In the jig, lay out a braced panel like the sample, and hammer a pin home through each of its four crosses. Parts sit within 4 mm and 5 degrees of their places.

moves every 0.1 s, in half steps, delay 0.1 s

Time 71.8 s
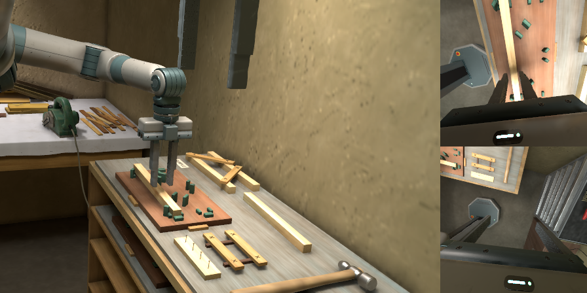C516 R502528435500600500553500415128e453484370 L474625579500600500588500547032e413559638

hold
hold
hold
hold
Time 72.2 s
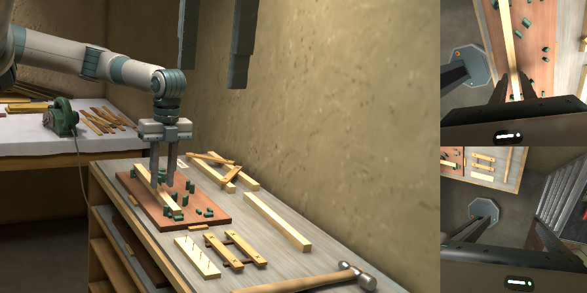C516 R502528435500600500553500415128e453484370 L474626579500600500589500547032e413559638

L498504503
L497510505
L497522505500502500500
L497530505
L498532503
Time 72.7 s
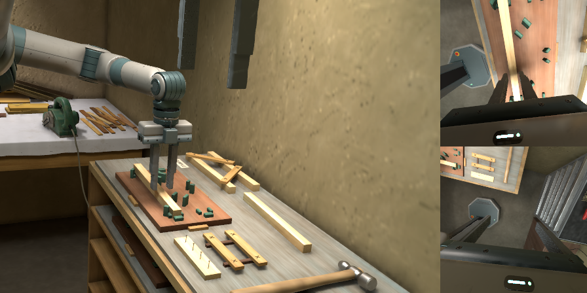C516 R502528435500600500553500415128e453484370 L474628579500600500589500546032e412560638

L498526503
hold
L497506500
hold
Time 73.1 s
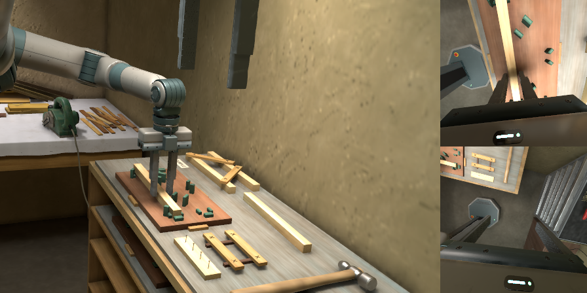C516 R502528435500600500553500415128e453484370 L474632580500600500589500546032e412562637

hold
hold
L497498500498500499468
hold
hold
